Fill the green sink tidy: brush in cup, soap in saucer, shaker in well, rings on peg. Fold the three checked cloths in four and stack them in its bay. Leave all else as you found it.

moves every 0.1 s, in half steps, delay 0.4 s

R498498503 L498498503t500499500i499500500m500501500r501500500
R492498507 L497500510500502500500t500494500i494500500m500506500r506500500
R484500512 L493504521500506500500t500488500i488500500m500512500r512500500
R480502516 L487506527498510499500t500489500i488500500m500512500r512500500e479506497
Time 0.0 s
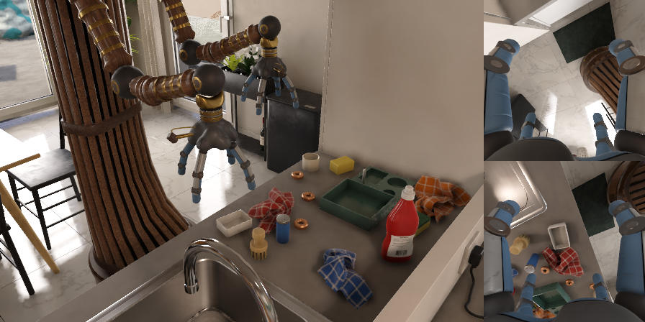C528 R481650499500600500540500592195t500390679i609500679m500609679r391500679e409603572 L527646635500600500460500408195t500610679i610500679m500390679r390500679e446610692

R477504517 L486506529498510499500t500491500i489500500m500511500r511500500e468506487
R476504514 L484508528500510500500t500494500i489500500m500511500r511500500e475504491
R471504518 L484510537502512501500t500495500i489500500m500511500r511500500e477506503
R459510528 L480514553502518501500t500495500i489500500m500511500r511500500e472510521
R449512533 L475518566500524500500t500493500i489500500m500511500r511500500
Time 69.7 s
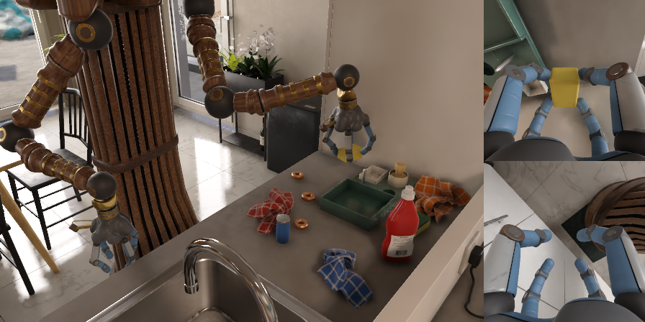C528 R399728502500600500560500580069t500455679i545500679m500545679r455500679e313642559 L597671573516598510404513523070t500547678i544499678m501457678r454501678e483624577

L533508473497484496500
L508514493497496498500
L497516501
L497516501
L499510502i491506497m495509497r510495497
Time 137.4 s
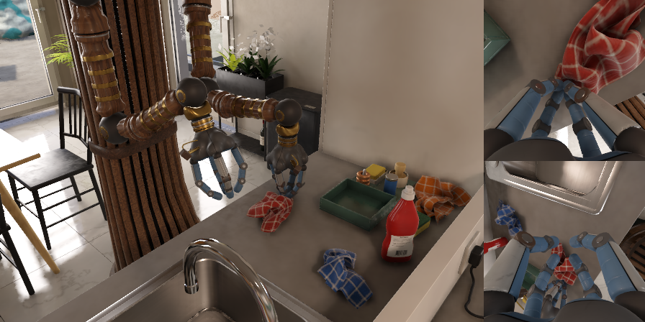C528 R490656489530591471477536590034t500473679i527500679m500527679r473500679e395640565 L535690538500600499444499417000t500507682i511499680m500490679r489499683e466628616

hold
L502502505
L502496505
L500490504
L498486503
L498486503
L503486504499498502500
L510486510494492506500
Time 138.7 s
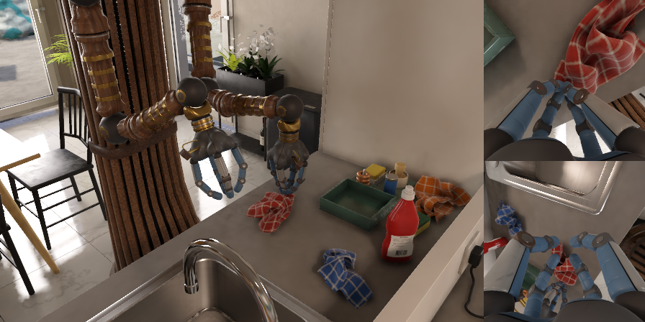C528 R490656489530591471477536590034t500473679i527500679m500527679r473500679e395640565 L537686539497600496448495415000t500506682i511499680m500491679r489498682e467628616

L510492515493492508500t500492494i489501494m500509495r514501492
Lt500492495i490500494m500508495
Lt500495497i494499497m500503498r509500495
Lt500494496i494499496m500504497
Li493499496r510500494
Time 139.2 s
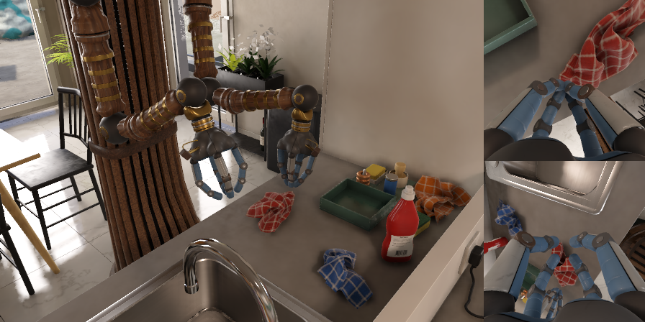C528 R490656489530591471477536590034t500473679i527500679m500527679r473500679e395640565 L542682544487598485462481410000t500509681i512500681m500491679r488500682e469628617

L501494503t500494496i493499496
L503476506508498493500t500501498i499499498m500498499r503500496
L507458513517498486500t500513500i511499499m500487500r491500498
L508448514520500481500t500518500i518498499m500480500r480499500
L508452511519500483500t500518500i517499500m500482501r483499499
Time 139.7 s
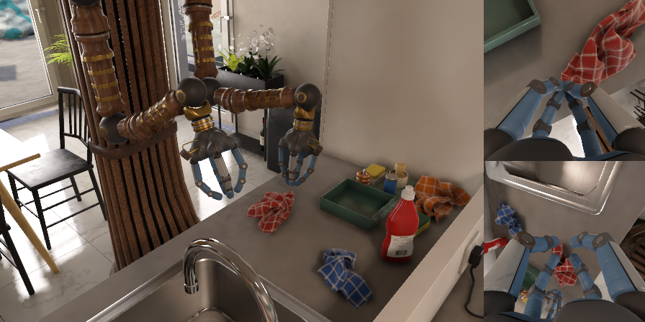C528 R490656489530591471477536590034t500473679i527500679m500527679r473500679e395640565 L542682544486598484463480409000t500509680i512500680m500491679r488500681e469628617

L505470507513500489500t500511499
Lr496500499
Li501501500
Lt500499500
Lt500500501i500501500
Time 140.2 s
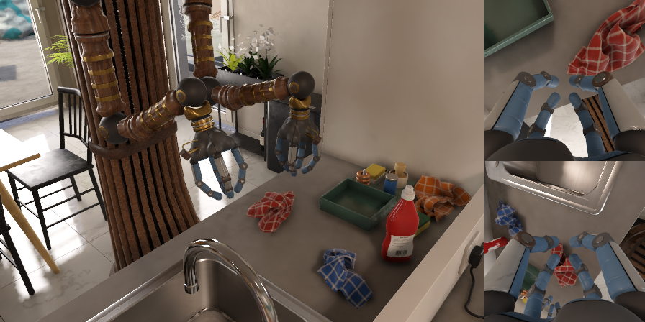C528 R490656489530591471477536590034t500473679i527500679m500527679r473500679e395640565 L545671547499600498462498408036t500528679i528499678m500473678r472499679e469627614

Lt500511504i516500505m500489504r484500505
Lt500537507i550501508m500463507r449501508
Lt500557504i593500492m500437503r407501492
Lt500561497i592500478m500434496r408500478
Lt500542493i560500476m500454492r440500476
Lt500523494i526500484m500477494r474500484
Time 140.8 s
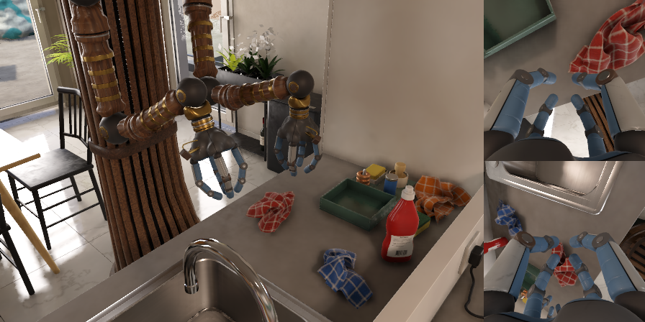C528 R490656489530591471477536590034t500473679i527500679m500527679r473500679e395640565 L545670547500600500462500408067t500544684i548500685m500458683r452500685e469627614

Lt500510497i514500489r486500489
hold
hold
L496500503500504500500t500492500m500503500
L495502502500508500500t500486500m500508500
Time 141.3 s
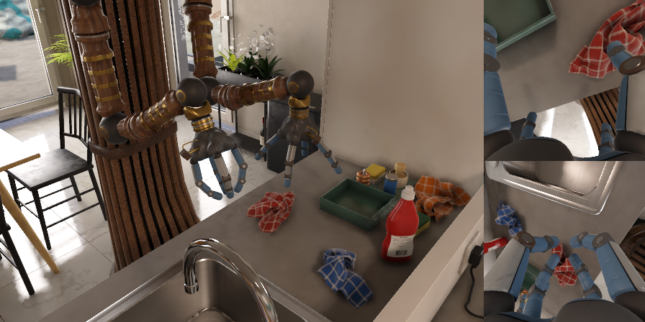C528 R490656489530591471477536590034t500473679i527500679m500527679r473500679e395640565 L545670547500600500462500408195t500608680i638500664m500392679r362500664e469627614

L496502500500510500500m500512500
L496502500500508500500t500491500m500511500
L496502500498508499500t500494500m500511500
L495502502498508499500t500495500m500511500
L495500502499508502500t500496500m500511500
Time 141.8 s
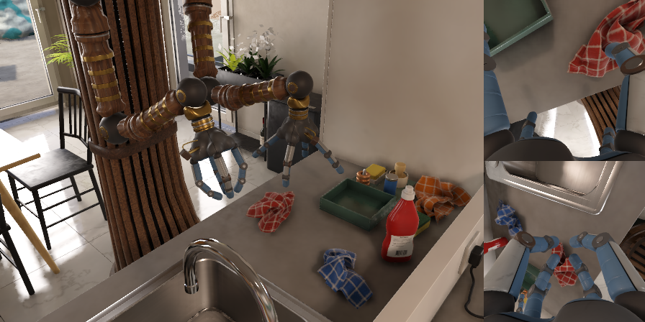C528 R490656489530591471477536590034t500473679i527500679m500527679r473500679e395640565 L544671547500600500458500409184t500600679i645500658m500396679r355500658e469627614

L496500500499510502500t500494500m500511500
L496502500500510500500t500493500m500511500
L495502502500508500500t500492500m500511500
L495502502500508500500t500492500m500511500
L496502503500508500500t500492500m500511500
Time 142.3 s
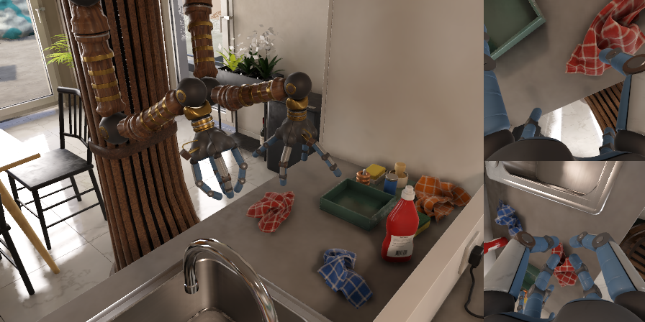C528 R490656489530591471477536590034t500473679i527500679m500527679r473500679e395640565 L543672546500600499450499414154t500590679i645500658m500416679r355500658e469627615

L497502501500508500500t500492500m500512500
L496502500500510500500t500492500m500512500
L495502502500510500500t500492500m500512500
L495500502500508500500t500491500m500512500
L496500500500508500500t500489500m500513500
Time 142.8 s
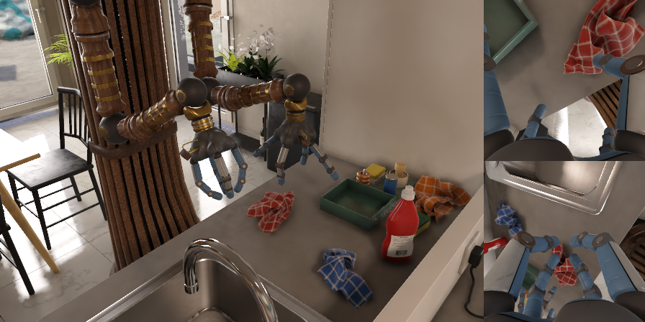C528 R490656489530591471477536590034t500473679i527500679m500527679r473500679e395640565 L542672545500600500443500418125t500577679i645500658m500432679r355500658e469628616

L496502500500508500500t500488500m500513500
L496502500498508499500t500488500m500513500
L496500500498508499500t500487500m500513500
L495500502500510500500t500487500m500513500
L495502502500510500500t500487500m500512500
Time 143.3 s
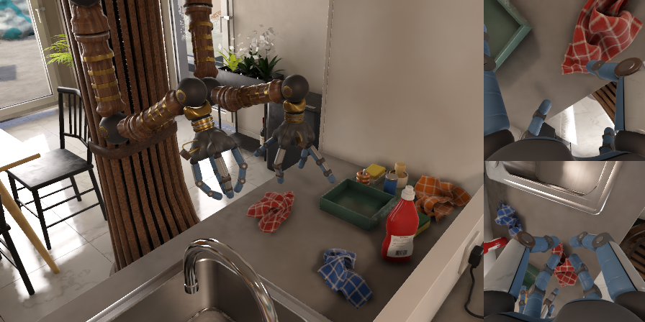C528 R490656489530591471477536590034t500473679i527500679m500527679r473500679e395640565 L541673545500600500436500423091t500561679i645500658m500451679r355500658e469628616

L496502500499508502500t500487499m500507499
L496502500499508502500t500487499m500504499
L495502502500508500500t500497500m500503499
L495500502500508500500t500497498i498500502m500510496r502500502
L496500500500508500500t500499500i501500499m500501500r500500499
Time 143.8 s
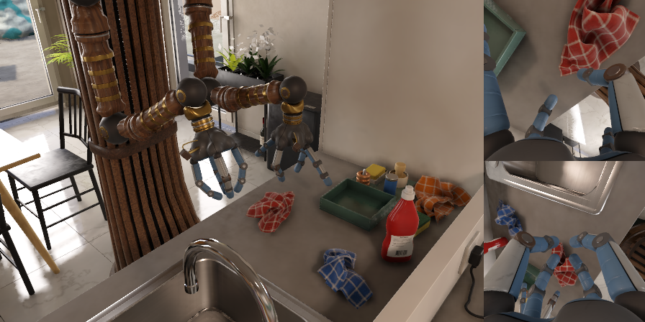C528 R490656489530591471477536590034t500473679i527500679m500527679r473500679e395640565 L540674544500600500430500429056t500543679i645500658m500468680r354500658e469628617

L496502500500508500500t500496501m500498501
L495502502500510500500t500498501i501500499
L495502502500510500500t500496501r498500499
L496500500500508500500t500494497i497500502m500509496r500500501
L496500500500508500500t500498500i500501500m500499500r500500501
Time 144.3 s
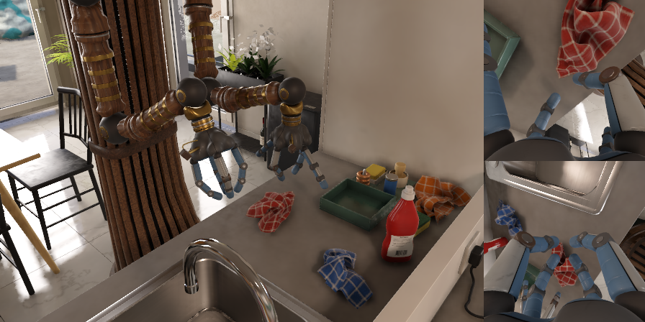C528 R490656489530591471477536590034t500473679i527500679m500527679r473500679e395640565 L538675543500600500424500435041t500534678i645500658m500473678r356500659e469629618

L495502502498508499500i501500499
L496502503498508499500m500495502
L496502503500510500500
L496502500500510500500r499500499
L496502500500508500500
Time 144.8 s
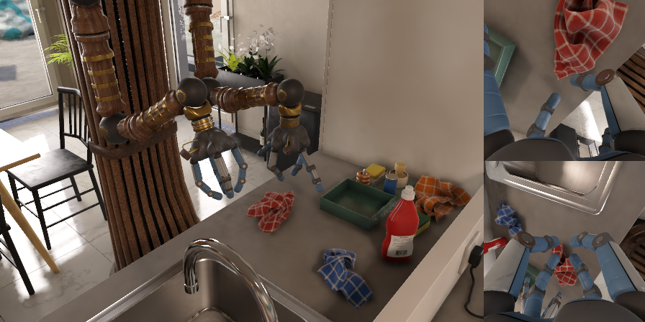C528 R490656489530591471477536590034t500473679i527500679m500527679r473500679e395640565 L537675543500600500419500442035t500529678i645500658m500474677r354500657e469629618

L496500500500508500500
L496500500500508500500r498500498
L495500502500508500500
L495502502499508502500
L496502500499508502500
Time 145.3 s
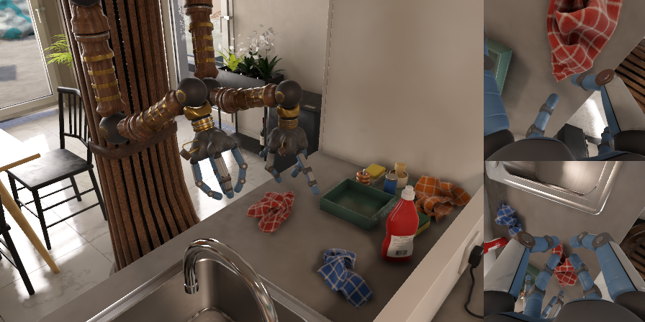C528 R490656489530591471477536590034t500473679i527500679m500527679r473500679e395640565 L536676542500600500414500449040t500530679i646500657m500470679r356500659e469629619

L496502500500508500500r497500497
L496500500500508500500
L498504503500506500500
L500506504
L499508502
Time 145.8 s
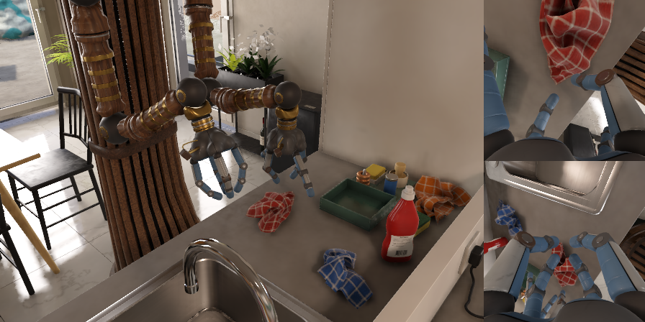C528 R490656489530591471477536590034t500473679i527500679m500527679r473500679e395640565 L535677541500600500410500456040t500530679i646500657m500470679r356500660e469629619

L499506502
hold
hold
hold
L501504503
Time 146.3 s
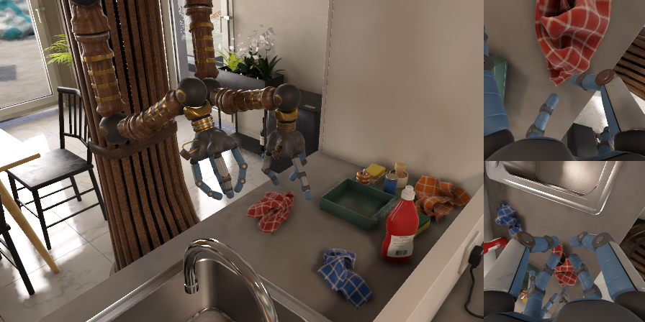C528 R490656489530591471477536590034t500473679i527500679m500527679r473500679e395640565 L534679541500600500409500459040t500530679i646500657m500470679r356500660e469630620

L499508502
L498508503
L498506503
L501506503
L501506503
L501506503
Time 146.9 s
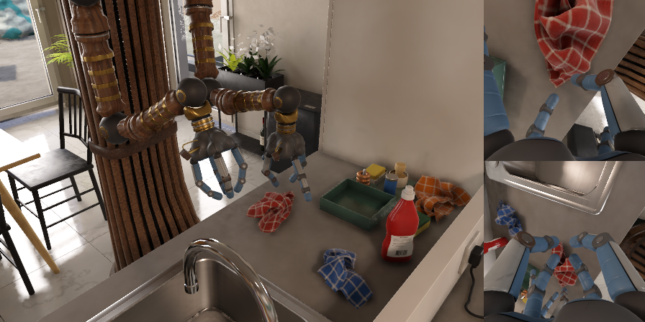C528 R490656489530591471477536590034t500473679i527500679m500527679r473500679e395640565 L534680541500600500409500459040t500530679i646500657m500470679r356500660e469630620

L498508503
hold
hold
hold
L501506503
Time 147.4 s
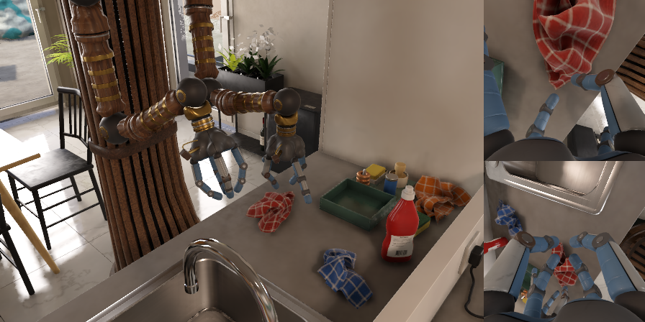C528 R490656489530591471477536590034t500473679i527500679m500527679r473500679e395640565 L534682541500600500409500459040t500530679i646500657m500470679r356500660e469630620

L499514502
L499518502
L499516502498500499500
L499516502
L498516503
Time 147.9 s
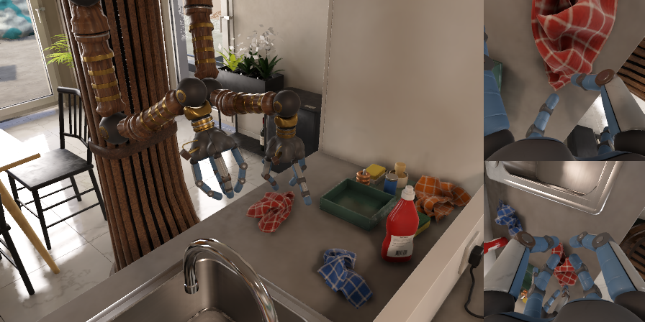C528 R490656489530591471477536590034t500473679i527500679m500527679r473500679e395640565 L534684541500600500409500459040t500530679i646500657m500470679r356500660e469630621

L499512502
L499506502
L499504502
L500504504
L500504504
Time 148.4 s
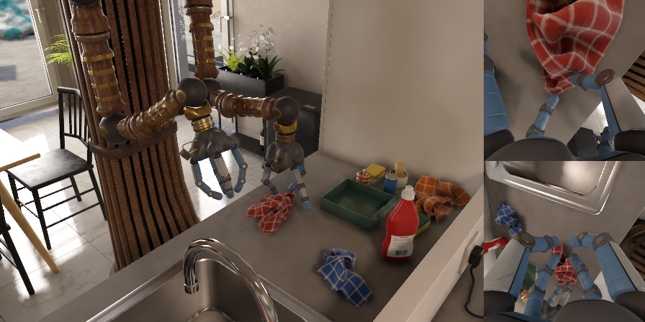C528 R490656489530591471477536590034t500473679i527500679m500527679r473500679e395640565 L534689541500600500409500459040t500530679i646500657m500470679r356500660e469631622

L501506503
hold
hold
hold
hold
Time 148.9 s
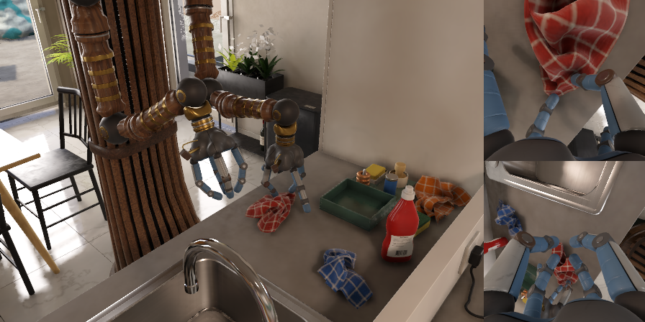C528 R490656489530591471477536590034t500473679i527500679m500527679r473500679e395640565 L534691541500600500409500459040t500530679i646500657m500470679r356500660e469631622

hold
Lt500498500m501501500r498500498
Lt500495500m501504500
hold
L498502503t500496501m500504501
Lt500496501m500504501
Lt500496500m500504500
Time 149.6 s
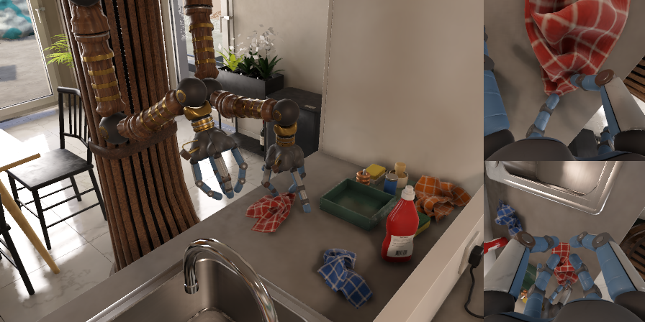C528 R490656489530591471477536590034t500473679i527500679m500527679r473500679e395640565 L534691541500600500409500459037t500528679i646500657m500471678r357500660e469631622

Lt500495500m500505500
Lt500495500m500505500
Lt500496500m499504500
Lt500496500m500505500
Lt500496500m500504500
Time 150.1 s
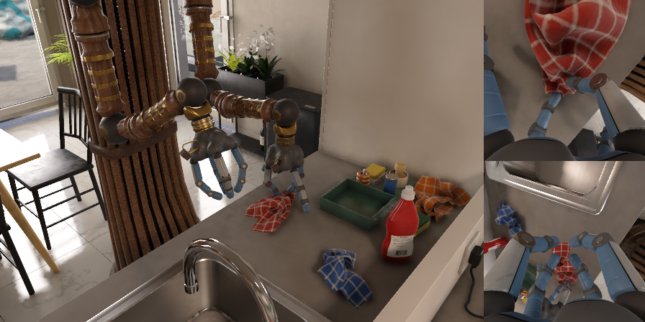C528 R490656489530591471477536590034t500473679i527500679m500527679r473500679e395640565 L534691541500600500409500459022t500520679i646500657m501479679r357500661e469631622

Lt500496500m500504500
Lt500496501m500504501
Lt500496501m500504501
Lt500496500m500504500
Lt500494499m500506499
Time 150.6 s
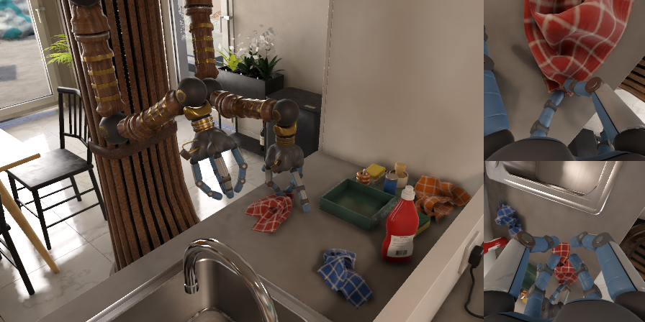C528 R490656489530591471477536590034t500473679i527500679m500527679r473500679e395640565 L534691541500600500409500459008t500513678i646500657m500485678r357500661e469631622

Lt500495497i499500501m500507496
Lt500487492i495500505m499518489r500500499
Lt500479486i492500506m499529480r504500503
Lt500477486i492500506m499531479r507500505
Li492500506r506500505
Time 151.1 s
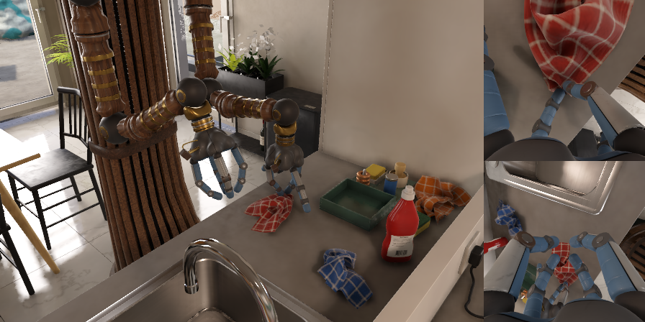C528 R490656489530591471477536590034t500473679i527500679m500527679r473500679e395640565 L534690541500600500409500459001t500509680i646500657m501488680r357500661e469631622

Li492500506m499530479r504500503
Li492500505
Lt500478485i492500505r502500501
Li492500505
Li492500505
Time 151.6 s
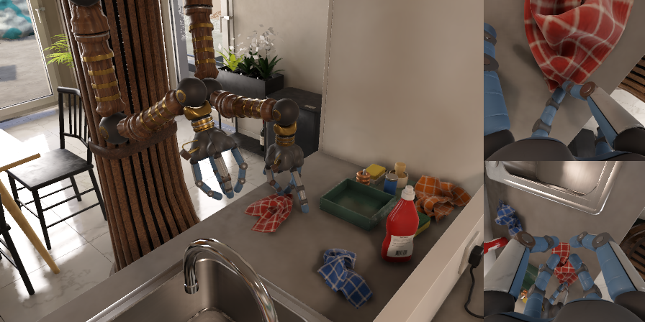C528 R490656489530591471477536590034t500473679i527500679m500527679r473500679e395640565 L534690541500600500409500459000t500508680i636500665m501490679r369500669e469631622

L500498504i491500505r504500502
L500490504i492500504r505500503
L501486503r505500503
L501480503i496500502r505500503
L508478511500492500500
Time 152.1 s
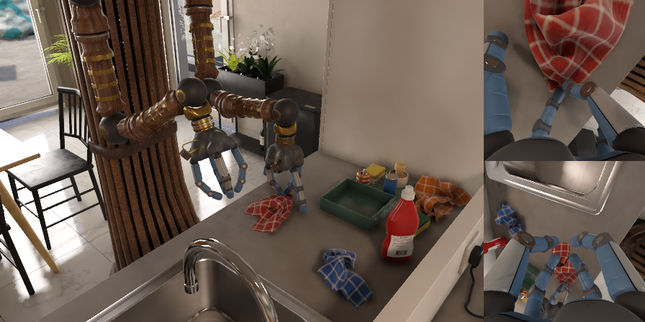C528 R490656489530591471477536590034t500473679i527500679m500527679r473500679e395640565 L534690541500600500409500459000t500508680i624500673m501490679r371500671e469631622

L516478520500486500500r502500501
L520478525500482500500
L520478525500482500500r501500500
L512486516500490500500r501500500
L503494506r502500501
